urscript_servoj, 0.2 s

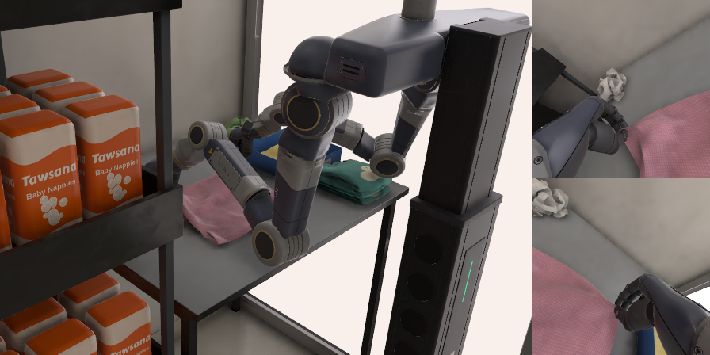R joints 15 28 -53 92 -5 -74 39, 542 -49 862, 12 0 -99, 99 3 12, 0, tips 17 45 121, 20 59 125, 5 57 124, -13 54 121, -28 56 109. L joints 14 13 -19 100 -15 -73 26, 527 229 856, 10 4 -99, -93 -35 -11, 0, tips 16 -44 121, 21 -58 125, 4 -58 124, -13 -54 122, -28 -56 109. Torso joints 594. Base. Camera -556 1014 1560, 61 -66 -44, -71 -70 6
servoj([0.2647, 0.4860, -0.9198, 1.6061, -0.0825, -1.2923, 0.6878]) # right
rq_move(255) # right
set_thumb([0.017, 0.045, 0.121]) # right
set_index([0.020, 0.059, 0.125]) # right
set_middle([0.005, 0.057, 0.124]) # right
set_ring([-0.013, 0.054, 0.121]) # right
set_little([-0.028, 0.056, 0.109]) # right
servoj([0.2386, 0.2230, -0.3322, 1.7489, -0.2553, -1.2747, 0.4545]) # left
rq_move(255) # left
set_thumb([0.016, -0.044, 0.121]) # left
set_index([0.021, -0.058, 0.125]) # left
set_middle([0.004, -0.058, 0.124]) # left
set_ring([-0.013, -0.054, 0.122]) # left
set_little([-0.028, -0.056, 0.109]) # left
set_torso([0.594])
set_base([0.000, 0.000, 0.0000])

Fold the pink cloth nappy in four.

servoj([0.2765, 0.5116, -0.9358, 1.6696, -0.0896, -1.3284, 0.6988]) # right
set_thumb([0.018, 0.056, 0.117]) # right
set_index([0.020, 0.048, 0.121]) # right
set_middle([0.005, 0.053, 0.122]) # right
set_little([-0.028, 0.055, 0.109]) # right
servoj([0.2628, 0.2441, -0.3216, 1.7996, -0.1965, -1.2778, 0.3584]) # left
set_thumb([0.017, -0.054, 0.117]) # left
set_index([0.021, -0.049, 0.122]) # left
set_middle([0.004, -0.053, 0.122]) # left
set_ring([-0.013, -0.055, 0.122]) # left
set_little([-0.028, -0.055, 0.109]) # left
set_base([0.000, 0.000, -0.0002])
